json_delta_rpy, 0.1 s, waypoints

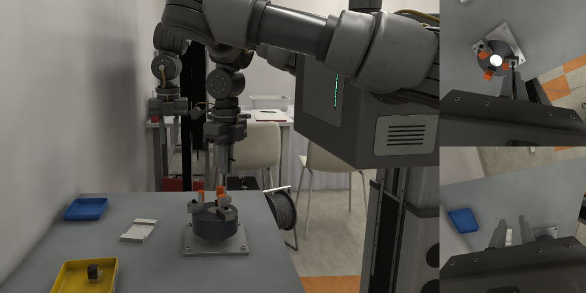R 460 -310 202, 0 0 -100, -100 3 0, 26. L 326 -98 173, 0 0 -100, -75 -66 0, 4. Base. Camera 460 784 457, -13 -96 -25, -99 13 0

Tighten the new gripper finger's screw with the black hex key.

{"right": {"position": {"x": -0.6, "y": 0.9, "z": -0.5}, "rotation": {"roll": 0.1, "pitch": -0.2, "yaw": -0.7}}, "left": {"position": {"x": -0.2, "y": -0.2, "z": -0.2}, "rotation": {"roll": 0.0, "pitch": 0.0, "yaw": -18.8}, "grip": 0.00}, "base": {"forward": -0.1, "left": 0.0, "turn_left": 0.0}}
